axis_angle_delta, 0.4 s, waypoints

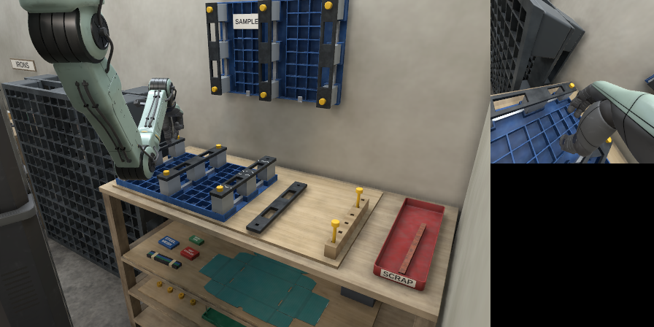R 453 504 984, 0 1 -100, 60 80 1, 50, tips 20 22 148, 31 90 150, 8 91 150, -13 48 80. Base. Camera -45 -790 1447, 51 76 -40, 83 -56 -3

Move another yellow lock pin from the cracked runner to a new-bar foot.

position: -0.2 -14.3 0.2; rotation: -0.08 0.04 -1.00 8.0; gripper: 5.0; thumb: 0.0 0.0 0.0; index: 0.0 0.0 0.0; middle: 0.0 0.0 0.0; ring: 0.0 0.0 0.1
base: 0.0 0.0 0.0
